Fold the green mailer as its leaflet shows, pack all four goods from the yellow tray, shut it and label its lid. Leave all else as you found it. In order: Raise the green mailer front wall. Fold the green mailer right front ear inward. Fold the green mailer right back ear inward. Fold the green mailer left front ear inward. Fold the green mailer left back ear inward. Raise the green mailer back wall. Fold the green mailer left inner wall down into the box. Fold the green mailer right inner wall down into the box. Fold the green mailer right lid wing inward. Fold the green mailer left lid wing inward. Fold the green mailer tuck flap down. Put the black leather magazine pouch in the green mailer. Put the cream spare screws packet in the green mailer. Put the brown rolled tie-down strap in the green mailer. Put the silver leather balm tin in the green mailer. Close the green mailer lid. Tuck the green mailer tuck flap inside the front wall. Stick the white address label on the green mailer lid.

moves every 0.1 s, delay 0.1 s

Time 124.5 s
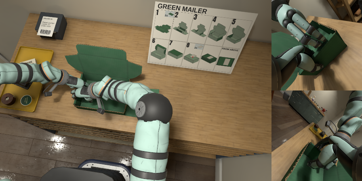C569 R447716322484599500404485522050t513508604i518570605m503571605e515625285 L441727339501599514400500508008t514471604i518451605m504451605e385628303

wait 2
Lt500491497
R502517498
hold
Ri500482498m500511503
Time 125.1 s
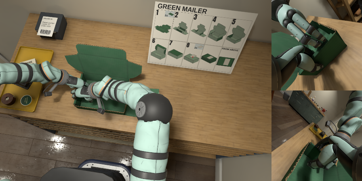C569 R447716322484599500404485522050t513508604i518570606m503571605e515626285 L440727339501599514400500508007t514471604i518452605m504451605e385628303

hold
R501516498i500482498
hold
R501517498
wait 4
Rm499511502
hold
hold
R503511497 Lt500495498i500503499m500502499
R504505497 Lt500499500i500501500m500501500
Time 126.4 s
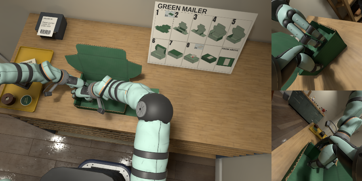C569 R447716322485599500404485522050t513508604i518571606m503572606e515625285 L441727339501599514400500508007t514471604i518452605m504451605e385628303

R505500498i499482497m500510501 Lt500501500i500499500m500499500
R504493498i499496499m500507500 Lt500501500i500498500m500498500
R503487497i500512501m500501499 Lt500501500i500497500m500497500
R503486496i501515502m500494499 Lt500502500i500497500m500497500
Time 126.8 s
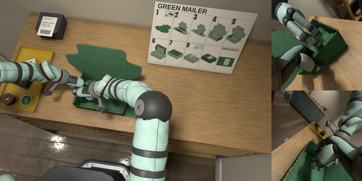C569 R449714322488599499403488521048t513508604i517557604m503581607e514620283 L441727340501599514400500508011t514474605i518450605m504449605e385628303

R502491497m500491499 Lt500505500i500494500m500495500
Ri500505500 Li500494500m500495500
R501499500i500502500m500496499 Lt499503499i500494500m500495500
Lt499501500
